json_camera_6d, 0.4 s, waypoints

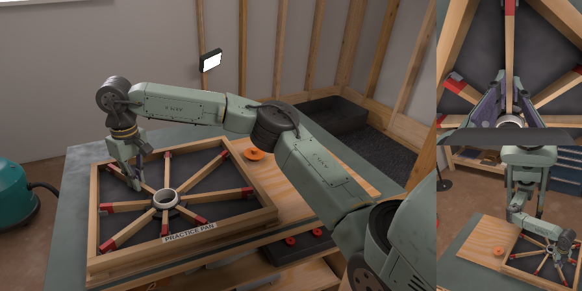R -217 94 769, 4 84 55, 61 -45 65, 11. Base. Camera 545, -3 -84 -55
{"arm": {"position": [-0.217, 0.094, 0.769], "rotation": [-0.790, -0.308, 0.530, 0.611, -0.453, 0.649], "gripper": 0.011}, "base": [0.000, 0.000, 0.000]}

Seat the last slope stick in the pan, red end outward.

{"arm": {"position": [-0.217, 0.095, 0.770], "rotation": [-0.790, -0.308, 0.530, 0.612, -0.453, 0.648], "gripper": 0.022}, "base": [0.000, 0.000, 0.000]}
